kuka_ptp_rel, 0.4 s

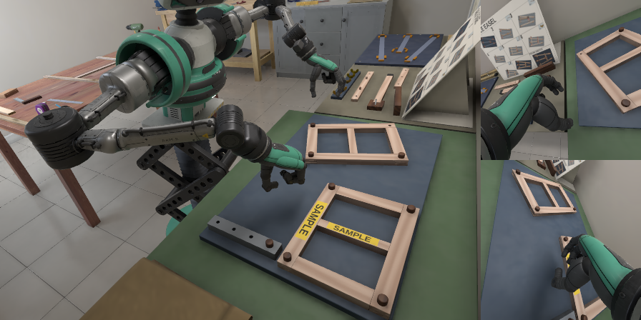R joints -41 83 50 118 101 -56 -27, 447 -334 81, 1 0 -100, 72 69 1, 15, tips 17 26 107, 17 68 108, 6 44 74, -10 40 66, -21 39 60. L joints 120 68 -114 137 52 -67 92, 460 164 93, 4 -18 -98, -98 -18 -1, 64, tips 15 -7 124, 24 -86 125, 7 -86 125, -10 -41 66, -21 -39 60. Torso joints 190. Base. Camera 603 -828 519, -38 73 -56, 92 37 -13

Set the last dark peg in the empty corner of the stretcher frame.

R: PTP_REL {A1 3.33, A2 -3.11, A3 -0.97, A4 -13.76, A5 6.04, A6 -6.08, A7 -14.52}
R: GRIP(14.5)
L: GRIP(63.9)
